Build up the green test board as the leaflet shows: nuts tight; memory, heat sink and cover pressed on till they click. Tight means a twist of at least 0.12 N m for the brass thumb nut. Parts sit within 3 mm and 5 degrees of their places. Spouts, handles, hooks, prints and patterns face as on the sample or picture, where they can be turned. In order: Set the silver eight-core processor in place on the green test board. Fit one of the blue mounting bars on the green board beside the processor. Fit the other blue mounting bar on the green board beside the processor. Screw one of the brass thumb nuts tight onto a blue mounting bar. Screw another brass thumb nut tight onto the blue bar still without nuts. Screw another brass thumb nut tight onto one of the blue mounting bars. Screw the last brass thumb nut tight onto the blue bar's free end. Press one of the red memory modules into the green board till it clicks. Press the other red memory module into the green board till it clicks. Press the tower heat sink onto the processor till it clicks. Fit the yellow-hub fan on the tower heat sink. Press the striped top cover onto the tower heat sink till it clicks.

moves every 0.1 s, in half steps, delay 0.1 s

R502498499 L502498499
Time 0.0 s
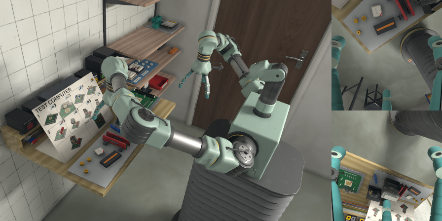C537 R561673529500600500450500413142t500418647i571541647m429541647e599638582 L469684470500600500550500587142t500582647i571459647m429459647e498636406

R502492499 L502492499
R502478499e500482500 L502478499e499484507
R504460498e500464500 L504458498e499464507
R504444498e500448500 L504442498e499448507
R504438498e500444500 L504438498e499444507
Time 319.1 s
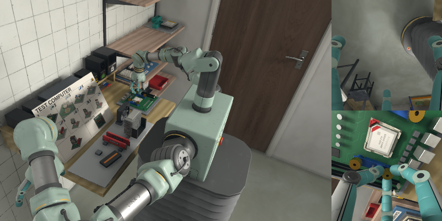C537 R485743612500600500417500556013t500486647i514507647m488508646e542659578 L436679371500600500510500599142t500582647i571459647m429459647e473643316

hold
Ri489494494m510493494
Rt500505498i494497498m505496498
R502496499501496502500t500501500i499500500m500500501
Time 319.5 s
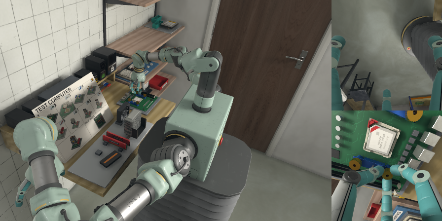C537 R485743612500600500418500557013t500486647i514507647m488507646e542659578 L436679371500600500510500599142t500582647i571459647m429459647e473643316

R502496499501470502500t500499500i501501500m499501500
R501496497500426500500t500498499i502501499m498502499e490496497
R501494497500388500500t500497499i503501499m497502499
R501492497500364500500
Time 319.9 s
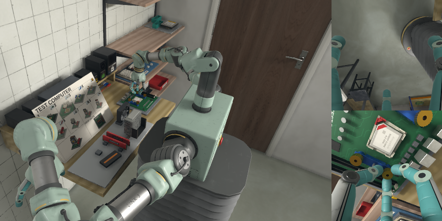C537 R485743612500600500404500529019t500483647i516508646m485509646e542658578 L436679371500600500510500599142t500582647i571459647m429459647e473643316

R504492499500356500500t500498500i501500500
R504494499500354500500t500498500i500501500
R504496499500354500500t500499500
R502498499500354500500
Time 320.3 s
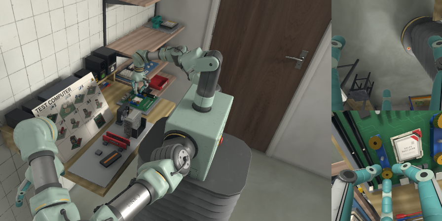C537 R485742612500600500408500460022t500481647i517509646m484510646e542658579 L436679371500600500510500599142t500582647i571459647m429459647e473643316

R502498499502352499500
R501498497501352502500
R501496497501352502500m500500501
R502496499500354500500
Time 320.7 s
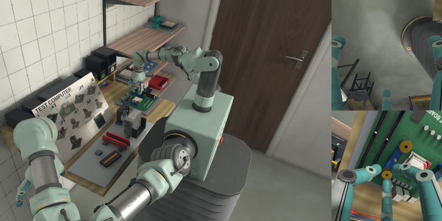C537 R485742612500600500478500403023t500481647i517509646m484510646e542658579 L436679371500600500510500599142t500582647i571459647m429459647e473643316

R502498499500354500500e489494498
R502498499500352500500
R502496499501352502500
R504496499501352502500
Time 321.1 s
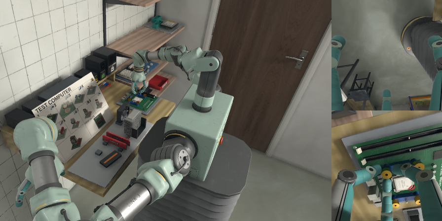C537 R485742612500600500557500418023t500481647i517509646m484510647e541657578 L436679371500600500510500599142t500582647i571459647m429459647e473643316

R504496499501354502500
R502498499502354499500
R502498499502352499500
R501498497500352500500
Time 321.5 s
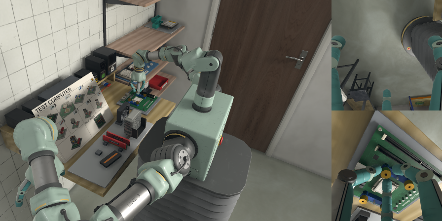C537 R485742612500600500599500485023t500481647i517509646m484510647e542657578 L436679371500600500510500599142t500582647i571459647m429459647e473643316

R501496497500352500500
R502496499500354500500
R504498499500354500500
R504498499500354500500
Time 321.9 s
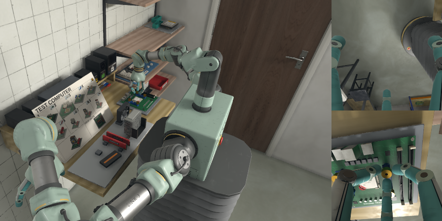C537 R485742612500600500584500555023t500481647i517509646m484510647e542657578 L436679371500600500510500599142t500582647i571459647m429459647e473643316

R504498499500352500500
R502500499500352500500
R502502499500352500500
R501502497500354500500
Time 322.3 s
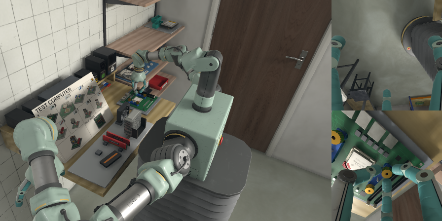C537 R485742612500600500516500599023t500481647i517509646m484510647e542657578 L436679371500600500510500599142t500582647i571459647m429459647e473643316

R501502497500378500500e490500497
R501500497500422500500
R502498499500462500500
hold
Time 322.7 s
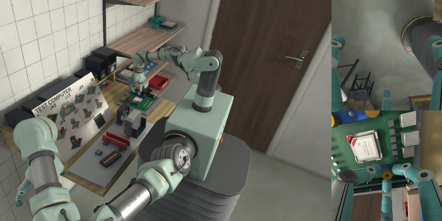C537 R485743612500600500456500590023t500481647i517509646m484510647e542657578 L436679371500600500510500599142t500582647i571459647m429459647e473643316

hold
hold
R501496497500504500500t500505500i497498500m504497500
R501496497500514500500i496498500m505497500
R501496497500552500500t500506499i496498500m505497499
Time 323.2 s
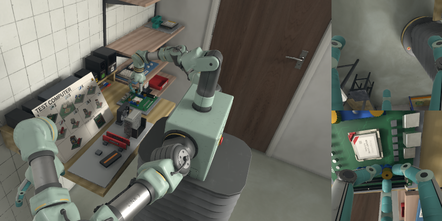C537 R485743612500600500454500589019t500483647i516509646m485509647e541657578 L436679371500600500510500599142t500582647i571459647m429459647e473643316

R501496497500594500500t500501499i496498500m501499499
R502498499500626500500t500503499i497499499m504497498
R502498499500640500500t500506497i493496496m509494495
R504498499501644502500t500510496i489494494m512492494
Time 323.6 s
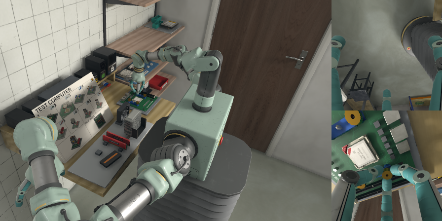C537 R485743612500600500503500600015t500485647i514508647m487508647e541658578 L436679371500600500510500599142t500582647i571459647m429459647e473643316

R504496499501646502500m512493493
R502496499500648500500t500509496m511493494e493498498
R502496499500648500500
R502496499500648500500i489495494
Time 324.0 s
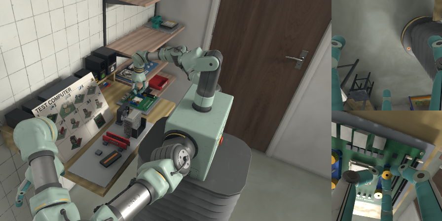C537 R485743612500600500567500574013t500485647i514507646m488507646e542658578 L436679371500600500510500599142t500582647i571459647m429459647e473643316

R502496499500646500500m511494494
R502496499500648500500
R502496499500648500500
R504496500500648500500
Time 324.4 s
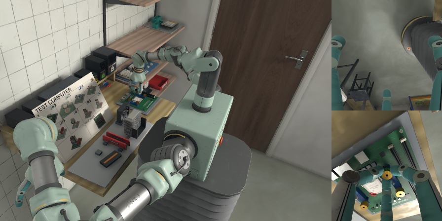C537 R485743612500600500599500490013t500485647i513507646m488507647e542658578 L436679371500600500510500599142t500582647i571459647m429459647e473643316

R504496500500646500500
R504496500500646500500
R504496499500648500500
R504496499500648500500e491500499
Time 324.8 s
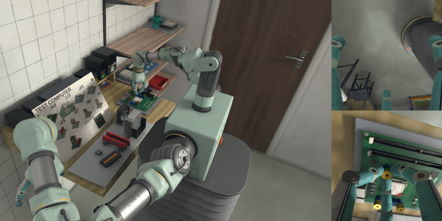C537 R485743612500600500560500420013t500485647i513507646m488507647e542658578 L436679371500600500510500599142t500582647i571459647m429459647e473643316

R504496499500648500500
R504496499500646500500
R504496499500648500500
R504496499500648500500
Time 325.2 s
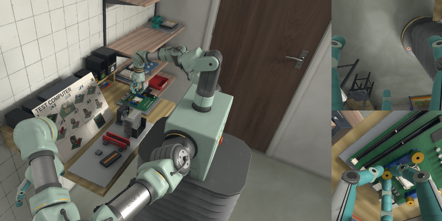C537 R485743612499600500492500400013t500486647i513507646m488507647e542658578 L436679371500600500510500599142t500582647i571459647m429459647e473643315

R504496499498648501500
R504496499498646501500
R505496496498646501500e490500497 Le495498504
R503496497499648498500
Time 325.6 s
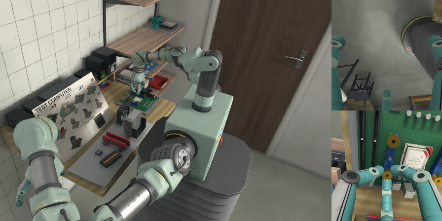C537 R485743613499600500416500446013t500486646i513508646m488507647e542658579 L436679371500600500510500599142t500582647i571459647m429459647e473643316

R503496497499648498500
R503496497500648500500
R503496497500640500500
R503496497500600500500
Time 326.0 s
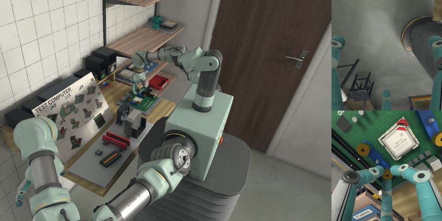C537 R485743613500600500403500526013t500486646i513508646m488508647e542658578 L436679371500600500510500599142t500582647i571459647m429459647e473643316

R501496497500556500500
Rt500507497i491494495m509494495
Rt500505497i493495496m507495496
hold
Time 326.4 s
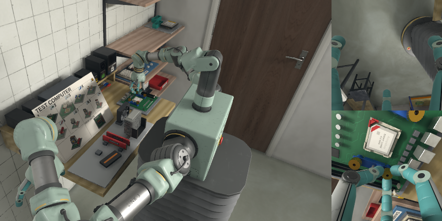C537 R485743612500600500418500557013t500486646i514507646m488508647e542658578 L436679371500600500510500599142t500582647i571459647m429459647e473643316

Rt500506497
Rt500503499i496498498m504498498
R503496497500496500500t500501500i500501500m500501500
R503494497500470500500t500499500i501501500m499501500
R503494497500426500500t500498500i502501500m498501500
R501492497500388500500t500497500i503501500m498501500
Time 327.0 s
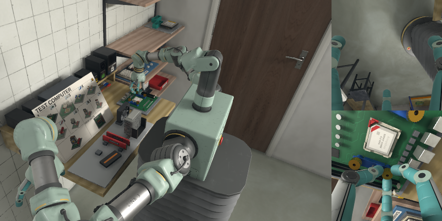C537 R485743612500600500416500554016t500485647i515509647m486509647e542658578 L436679371500600500510500599142t500582647i571459647m429459647e473643316

R502492499500364500500
R502492499500356500500i501500500
R502494499500354500500t500499500i499500500m499501500
R502496499500354500500i499500500
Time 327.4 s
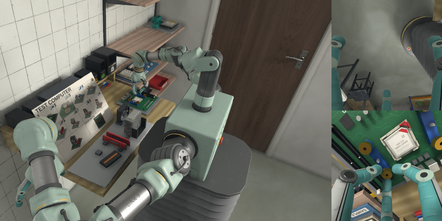C537 R485742612500600500401500489021t500482647i517509647m484509647e542658578 L436679371500600500510500599142t500582647i571459647m429459647e473643316

R502498499500352500500m499500500
R502498499500352500500e491496499
R501498497500352500500
R501496497500354500500
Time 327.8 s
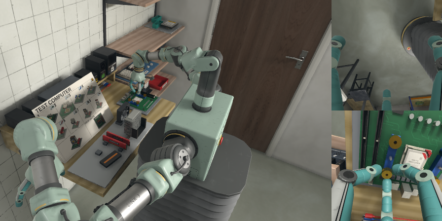C537 R485742612500600500449500414022t500481647i517509647m483510647e542657578 L436679371500600500510500599142t500582647i571459647m429459647e473643316

R501496497500354500500
R502496499500352500500
R502496499500352500500
R504498499500352500500
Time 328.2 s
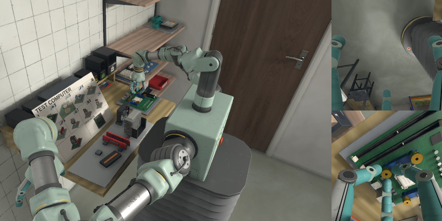C537 R485742612500600500529500404022t500481647i517509647m483510647e542657578 L436679371500600500510500599142t500582647i571459647m429459647e473643316

R504498499500354500500
R504498499500354500500
R502498499500352500500
R502498499500352500500
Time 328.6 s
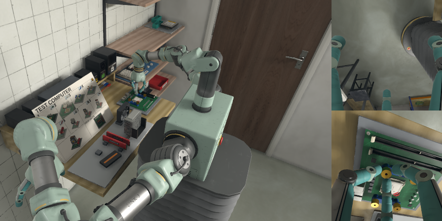C537 R485742612500600500590500456022t500481647i517509647m483510647e542657578 L436679371500600500510500599142t500582647i571459647m429459647e473643316

R502498499500352500500
R502496499500354500500
R504496499500354500500e494498500
R504496499500352500500
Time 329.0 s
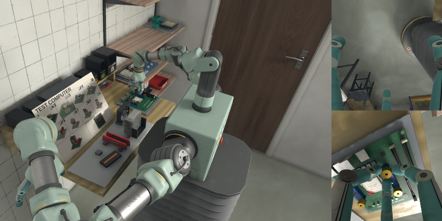C537 R485742612500600500593500537022t500481647i517509647m483510647e542657578 L436679371500600500510500599142t500582647i571459647m429459647e473643316

R504498499500352500500
R501498497498352501500
R501500497498352501500
R502500499500354500500
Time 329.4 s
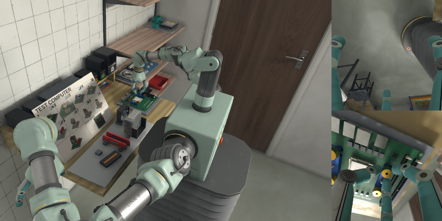C537 R485742612500600500545500589022t500481647i517509647m484509647e542657578 L436679371500600500510500599142t500582647i571459647m429459647e473643316

R502502499501354502500
R502502499500378500500
R502500499500420500500
hold
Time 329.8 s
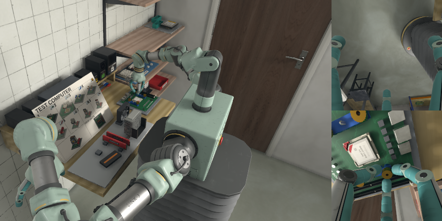C537 R485743612500600500461500592022t500481647i517509647m484509647e542658578 L436679371500600500510500599142t500582647i571459647m429459647e473643316

hold
hold
hold
R501498497500504500500t500504500i496498500m505497500
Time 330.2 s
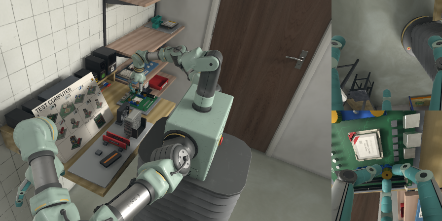C537 R485743612500600500452500588022t500481647i517509647m484509647e542658578 L436679371500600500510500599142t500582647i571459647m429459647e473643316

R501498497500514500500t500505500
R501498497500552500500t500505500i496498500m506497499e491496499
R504498499500594500500t500501500i499500500m502499499
R502498499500626500500t500504498i495497497m506496497
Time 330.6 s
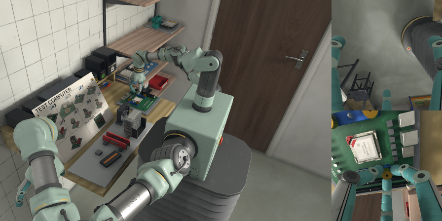C537 R485743612500600500473500596016t500485647i515508647m487508648e541657578 L436679371500600500510500599142t500582647i571459647m429459647e473643316

R502498499500640500500t500507496i490495495m510493494
R502498499500646500500t500509495i488494493m512492493
R502498499500648500500
R502496499500648500500
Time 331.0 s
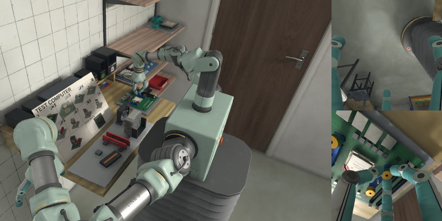C537 R485743612500600500541500591014t500485646i513507646m488508647e541657578 L436679371500600500510500599142t500582647i571459647m429459647e473643316

R502496499500648500500i490495495
R502496499500648500500
R502496499500648500500
R504496499502646499500e494496500
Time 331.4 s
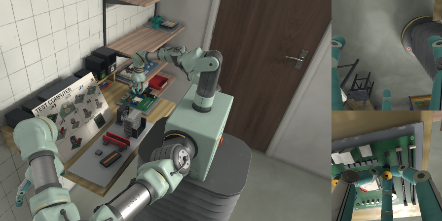C537 R485743612500600499598500521013t500485646i513507646m488508647e541658578 L436679371500600500510500599142t500582647i571459647m429459647e473643316

R504496499502646499500
R502496499502648499500
R502496499500648500500m510492494
R502496499500648500500
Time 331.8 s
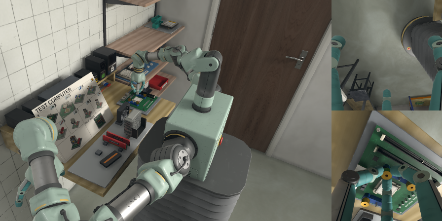C537 R485743612500600500582500442013t500485646i513507646m488508647e541658578 L436679371500600500510500599142t500582647i571459647m429459647e473643316

R504496499500648500500
R504496499500648500500
R504496499500648500500
R504496499500648500500
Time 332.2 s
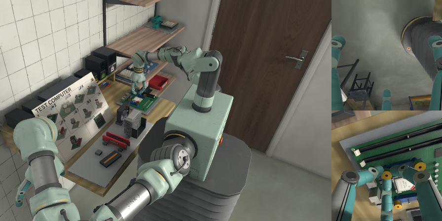C537 R485743612500600500513500401013t500485646i513508646m487507647e542658578 L436679371500600500510500599142t500582647i571459647m429459647e473643316

R504496499500646500500
R504496499500646500500e491500499
R504496499500648500500
R504496499500648500500
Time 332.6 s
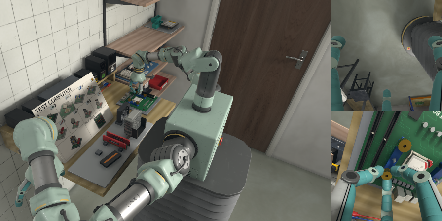C537 R485743612500600500444500417014t500486646i513508646m487507647e542658578 L436679371500600500510500599142t500582647i571459647m429459647e473643316

R504496499500648500500
R504496499500648500500
R504496499500648500500
R503496497500648500500
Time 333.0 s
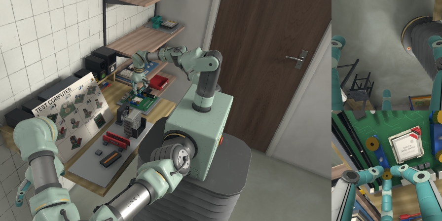C537 R485743612500600500400500496014t500486646i513508646m487508647e542658578 L436679371500600500510500599142t500582647i571459647m429459647e473643316

R503496497500640500500i491493495m511491494
R503496497500602500500
hold
hold
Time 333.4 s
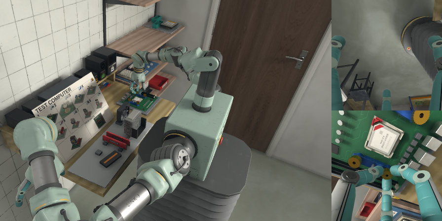C537 R485743612500600500417500555014t500486646i513507646m488507647e542659579 L436679371500600500510500599142t500582647i571459647m429459647e473643316

hold
hold
hold
R503496497498496501500t500504498i495497497m505495497
R503496497498486501500t500499500i499500500m501500500
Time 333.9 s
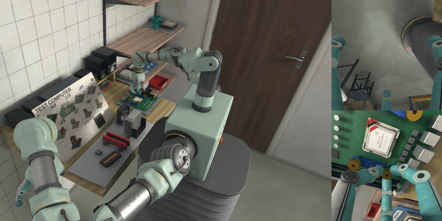C537 R485743612500600500418500557014t500485646i514507646m488507647e542659579 L436679371500600500510500599142t500582647i571459647m429459647e473643316

R503494497500448500500t500498500i501501500m499501500e487494499
R501494497500406500500t500497500i502501500m498501500
R501492497500372500500t500497500i503501500m497501500
R501492497500358500500t500498500
